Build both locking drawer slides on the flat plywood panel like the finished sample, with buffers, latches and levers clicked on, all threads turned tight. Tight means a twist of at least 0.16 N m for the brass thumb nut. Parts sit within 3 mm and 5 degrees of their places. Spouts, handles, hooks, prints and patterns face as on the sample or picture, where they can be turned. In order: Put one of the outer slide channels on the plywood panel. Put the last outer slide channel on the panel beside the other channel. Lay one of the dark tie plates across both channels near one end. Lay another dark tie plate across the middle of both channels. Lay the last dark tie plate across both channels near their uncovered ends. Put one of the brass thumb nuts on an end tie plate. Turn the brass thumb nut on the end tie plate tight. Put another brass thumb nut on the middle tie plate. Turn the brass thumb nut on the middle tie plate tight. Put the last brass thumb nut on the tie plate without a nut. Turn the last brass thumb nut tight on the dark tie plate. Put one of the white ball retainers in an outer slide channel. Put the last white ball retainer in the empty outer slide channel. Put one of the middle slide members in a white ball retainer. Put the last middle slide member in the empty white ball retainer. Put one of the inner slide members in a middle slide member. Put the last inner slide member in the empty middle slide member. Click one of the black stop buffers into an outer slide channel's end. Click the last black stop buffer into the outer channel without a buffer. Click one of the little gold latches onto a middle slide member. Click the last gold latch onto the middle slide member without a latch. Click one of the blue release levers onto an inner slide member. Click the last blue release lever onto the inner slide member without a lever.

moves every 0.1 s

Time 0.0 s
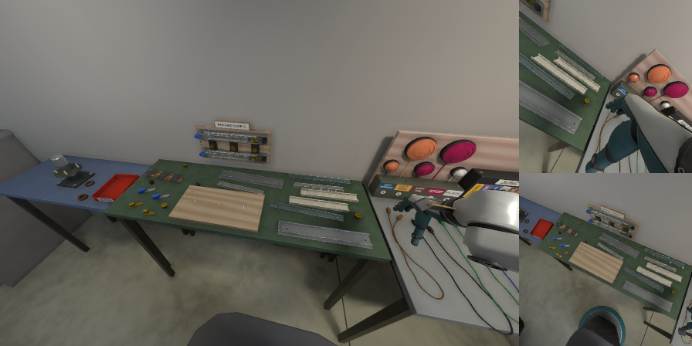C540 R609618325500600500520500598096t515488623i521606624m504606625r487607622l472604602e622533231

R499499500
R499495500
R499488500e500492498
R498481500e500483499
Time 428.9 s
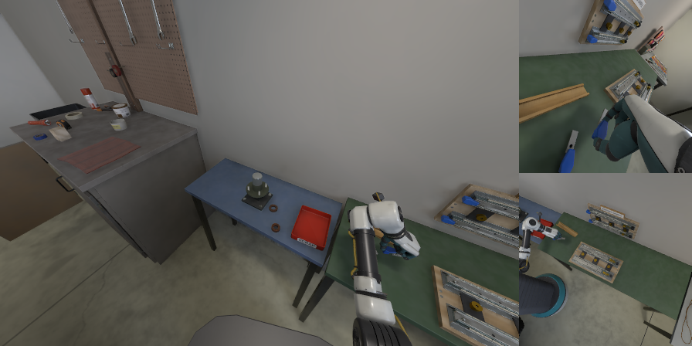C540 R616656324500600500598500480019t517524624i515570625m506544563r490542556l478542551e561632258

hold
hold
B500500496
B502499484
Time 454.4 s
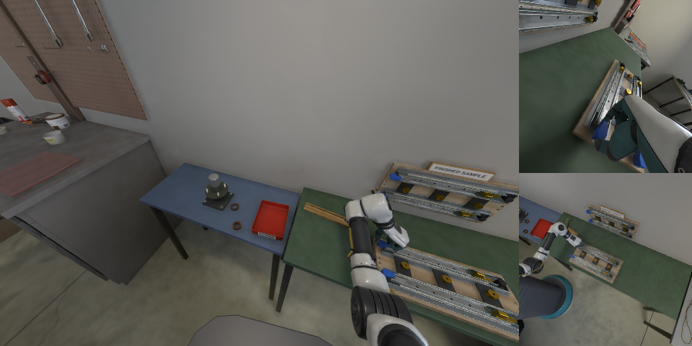C540 R620665336500600500593500463019t515523624i515569625m507545562r490543556l478541551e563624272

Rt500501500i500499500
Rt500498500i500502500
Rt500497500i501504500
Rt500490500i500510500m500499503r500499502l500500501
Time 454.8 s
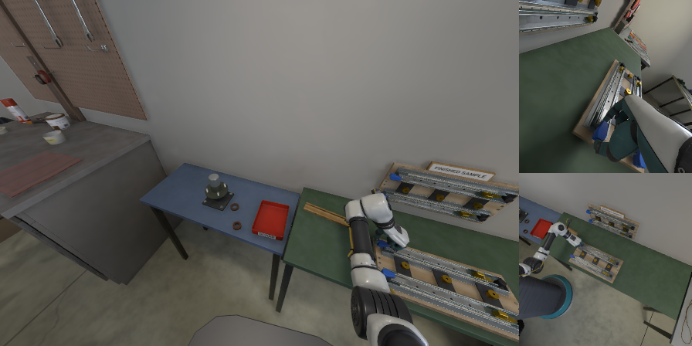C540 R620665336500600500593500463024t515520624i515572625m507545562r490543556l478541551e563624272

Rt500489500i500512500m500499506r500496504l500499504
Rt500493500i500507500r500499505l500499503
Rt500499500i500501500m499500506r500499503l501498505
Rm499500506r500501505l501500503
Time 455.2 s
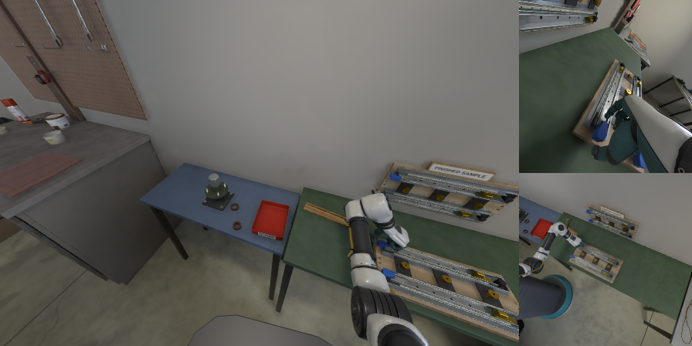C540 R621665336500600500593500463036t515512624i515581626m506544570r490541561l478540556e563624272

Rl500500503
R499498499501500501500m500499503l500500502
R500498499502500503500r500500502
R501499498501500503500
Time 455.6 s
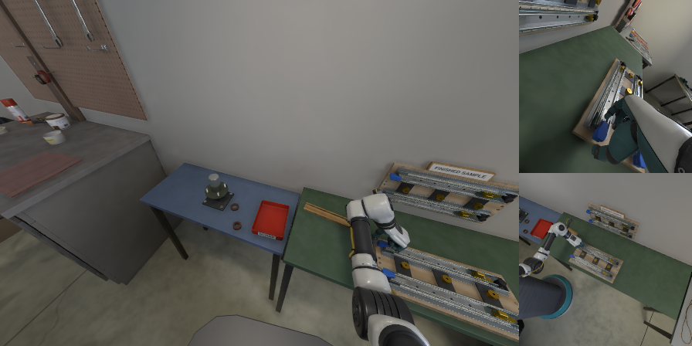C540 R621665336498600501593502463034t515513624i515580626m506543574r490541565l478540558e563624271

R500501498501500502500r500499501l501500501
R499505499r500499501
R499508499
R498511499
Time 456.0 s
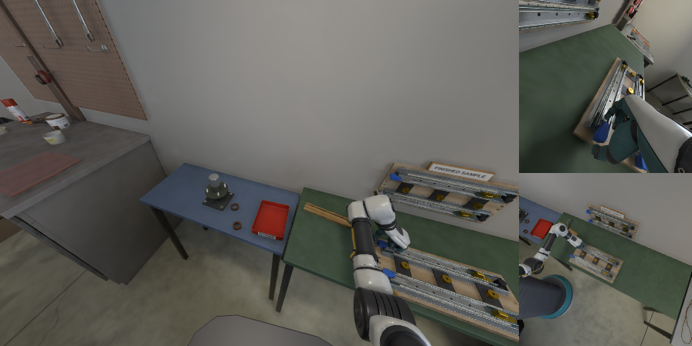C540 R621666336497600502593503463034t515513624i514580625m506543574r490540566l479540559e564624271

R498515499l500499500
R497518499i501501500
R497521499
R497522499i502503501
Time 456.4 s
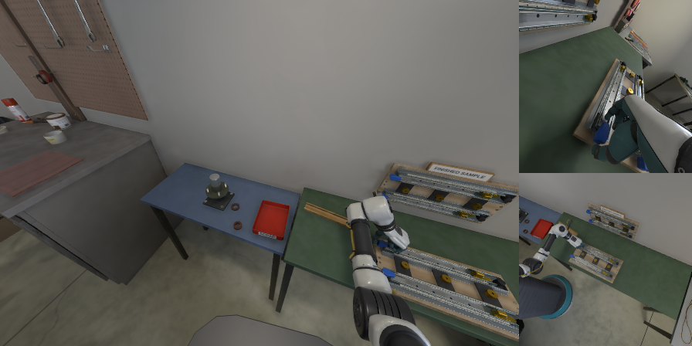C540 R623667337501600502593500463033t515513625i514578624m506543574r490540566l479539559e565624272

hold
R496518500i502504502
R496511500
R497504500i502505502
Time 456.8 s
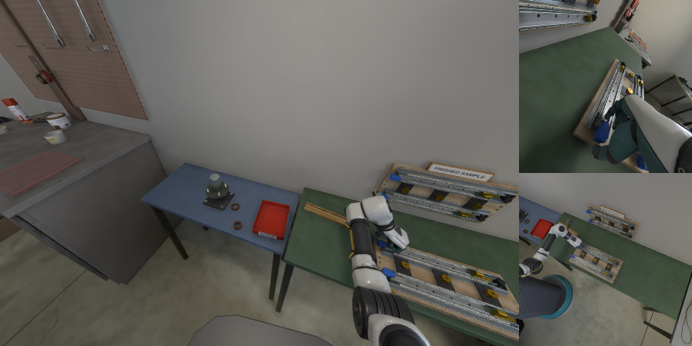C540 R623667336501600502593500463034t515513625i515580625m506543574r490540566l479539559e565624273

R498498499i502504502
R498494499499499503500
R497493500499500500500
R496494501499500498500
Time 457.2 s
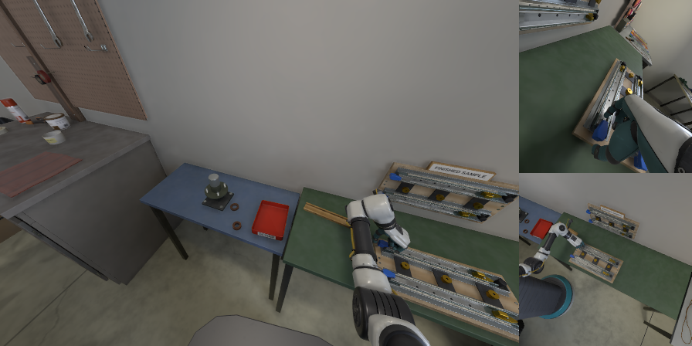C540 R621666335499600500593501463036t515513625i517583626m506543574r490540566l479539559e563624271

Ri499498499
R497497499
hold
R499498499i499499500
Rt500505500i500495500
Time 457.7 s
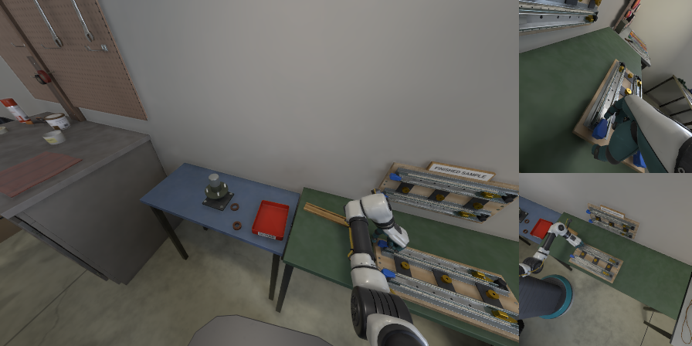C540 R620665336500600500593500463035t515513624i516581625m506543574r490540566l479539559e563624272

Ri500495500
Ri500495500
Rt500504500i500495500
Rt500504500i500495500
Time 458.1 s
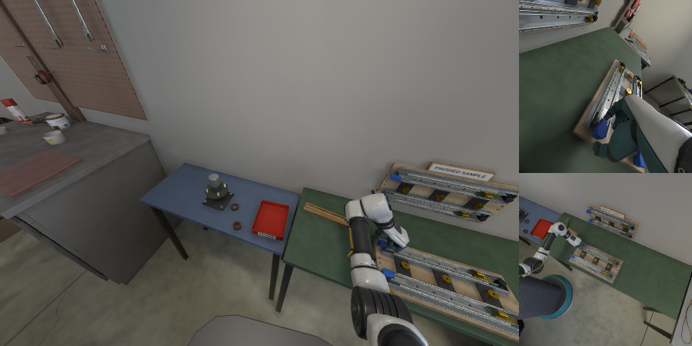C540 R620665336500600500593500463027t515518625i515576626m506543574r490540566l479539559e563624272

Rt500504500i500499500
Rt500504500
Rt500504500
Rt500505500
Rt500502499i500496499
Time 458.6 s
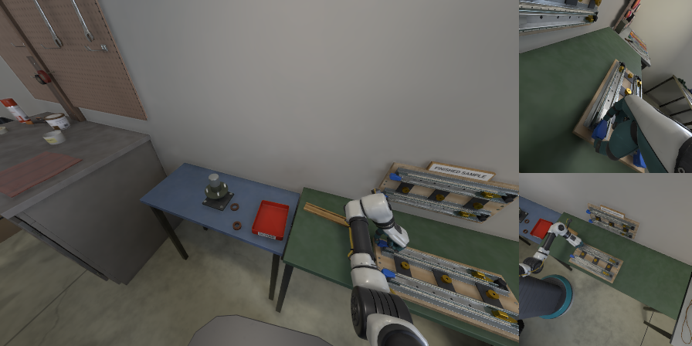C540 R620665336500600500593500463022t515522625i515574626m506543574r490540566l479539559e563624272

Rt500508498i501489498m500500499r500500499l500501499
Rt501516496i502481496m500500497r500500497l501500497
Rt501521494i502479494
R499498499i502480495m500500497r500500497l501500497
Rt501522494i502480495m500500497r500500497l500500497
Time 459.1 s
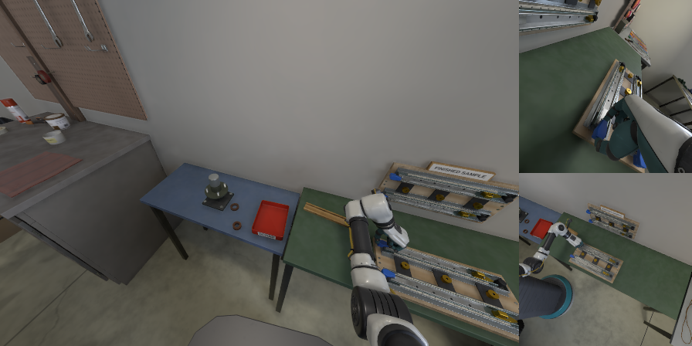C540 R620665336500600500593500463018t515524624i515571625m506543571r491540563l479539556e563624272

Rt502521494m500500497
Rm500500497r500500497l500500498
R499497499m500500497r499500497l500501498
R499494499
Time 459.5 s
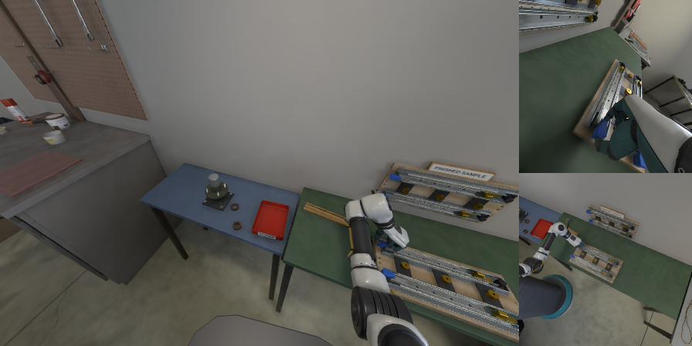C540 R620665336500600500593500463018t515524624i515572625m506543567r490540559l479539553e563624272

R499492499i503479494m500500497r500501498l500501498
R499491499
hold
Rm500501499r500501499l500501499
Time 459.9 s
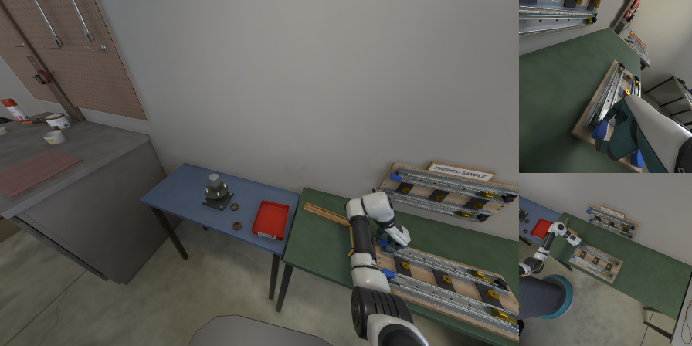C540 R620663335500600500593500463018t515525624i515572625m506543564r491541557l479540552e563624272

R499497500
hold
Rm500501499r499501499l500501500
hold
R499499499
R498501500
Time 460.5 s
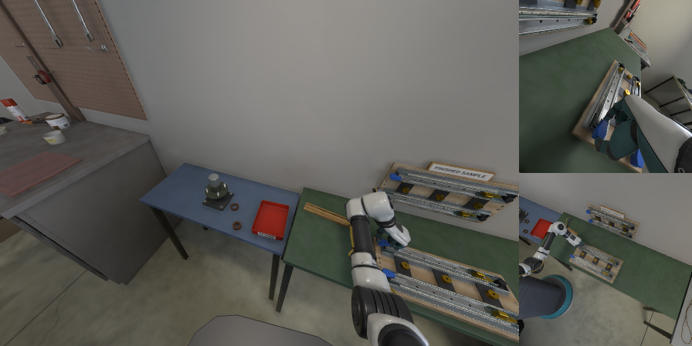C540 R620663336500600500593500463019t515525624i515572625m506545563r490542556l478542551e563624272

R498503500
R498503501
R498502500
hold
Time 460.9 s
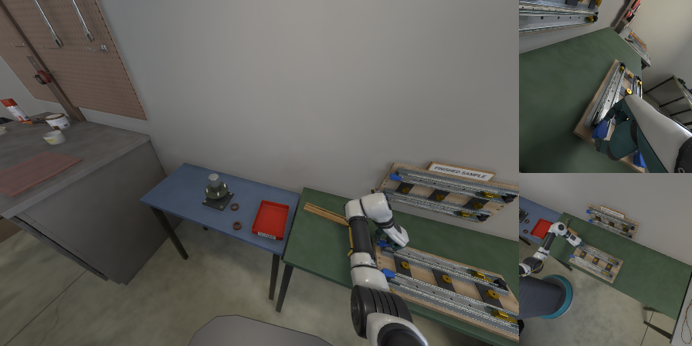C540 R620665336500600500593500463019t515525624i515572625m506545563r490542556l478542551e562624272

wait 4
R499499499
hold
hold
Rt501511498i501489498
Rt499500500i500500501
Rt500498500i500502500
Rt500496500i500504500
Rt500493500i500505499m500499503r500499502l500499501
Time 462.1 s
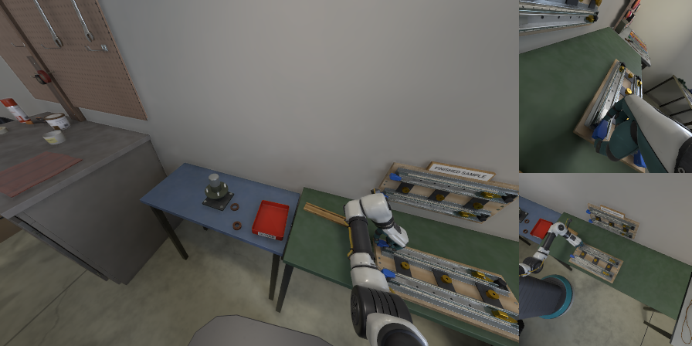C540 R620665336500600500593500463023t515522624i515574625m506545563r490542556l478542551e563624272

Ri500505500m500499507r501497503l501498505
Ri500502500m500498507r500499506l500499503
Rm500499507r500499504l501499506
R498495499i500499500m500500505r500500503l501499504
